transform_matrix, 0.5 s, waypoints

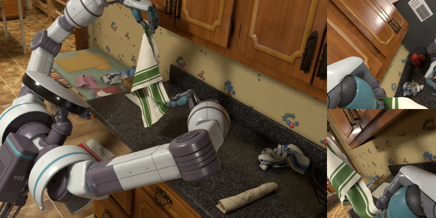R 651 -41 1189, -39 79 -48, 86 50 12, 0, tips 20 50 154, 30 64 155, 6 63 154. L 680 163 1460, 35 -22 -91, -51 77 -38, 0, tips 22 -49 154, 30 -64 155, 6 -59 153. Base. Camera -305 -1171 1957, 55 68 -47, 79 -60 6
right matrix: -0.331 0.860 -0.388 0.651 0.367 0.496 0.787 -0.041 0.869 0.118 -0.480 1.189; gripper: 0.000; thumb: 0.020 0.050 0.154; index: 0.030 0.064 0.155; middle: 0.006 0.063 0.154
left matrix: -0.783 -0.510 0.355 0.680 -0.600 0.769 -0.220 0.163 -0.161 -0.385 -0.909 1.460; gripper: 0.000; thumb: 0.022 -0.049 0.154; index: 0.030 -0.064 0.155; middle: 0.006 -0.059 0.153
base: 0.000 0.000 0.000

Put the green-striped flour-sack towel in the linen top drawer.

right matrix: -0.554 0.830 0.056 0.647 0.697 0.426 0.577 -0.099 0.455 0.359 -0.815 1.290; thumb: 0.026 0.084 0.138; index: 0.028 0.040 0.144; middle: 0.007 0.054 0.149
left matrix: -0.658 -0.753 0.034 0.676 -0.703 0.597 -0.388 0.237 0.272 -0.279 -0.921 1.345; thumb: 0.026 -0.084 0.138; index: 0.028 -0.040 0.144; middle: 0.007 -0.050 0.148
